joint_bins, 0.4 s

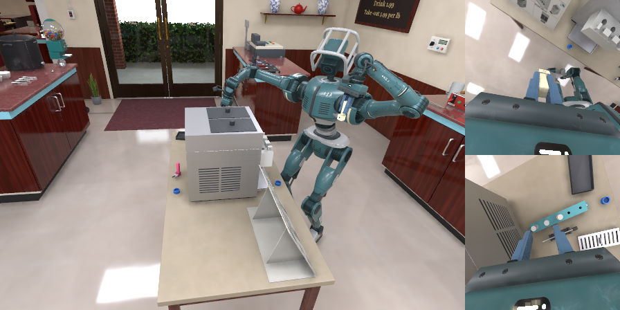R joints 117 65 -116 98 81 -83 73, 506 -414 297, 25 -24 -94, -66 -75 2, 42. L joints 139 61 -93 104 120 -114 36, 359 296 525, 16 -4 -99, -22 -97 1, 13. Torso joints 364. Base. Camera 1434 844 944, -55 -66 -52, -78 62 3

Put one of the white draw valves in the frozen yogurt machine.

102 153 106 141 85 170 147 98 128 128 128 128 128 128 128 1 129 128 128 128
